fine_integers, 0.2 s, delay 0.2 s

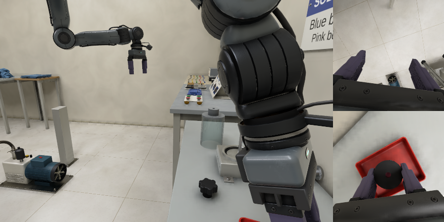R 281 -791 94, 15 -34 -93, -92 -40 0, 52. L 409 220 220, 2 -5 -100, -90 -43 1, 94. Base. Camera 67 -870 297, 42 87 -27, 90 -43 0
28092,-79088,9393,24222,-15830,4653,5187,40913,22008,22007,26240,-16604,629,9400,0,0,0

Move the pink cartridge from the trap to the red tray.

28168,-79150,8519,24197,-15812,4683,4202,40889,21962,22003,26233,-16600,634,9400,1,1,0
